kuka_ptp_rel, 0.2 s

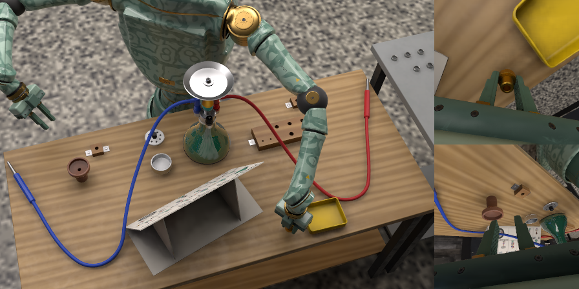R joints 58 71 -59 101 132 -78 137, 461 -296 176, 5 61 -79, -99 10 1, 27. L joints 74 63 -91 60 112 -75 -1, 483 554 37, -1 1 -100, 33 94 1, 27. Torso joints 289. Base. Camera 1319 540 1719, -52 -16 -84, -33 94 3

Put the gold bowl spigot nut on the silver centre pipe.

L: PTP_REL {A1 6.22, A2 3.56, A3 -2.54, A4 5.51, A5 1.63, A6 -4.79, A7 3.81}
L: GRIP(21.5)
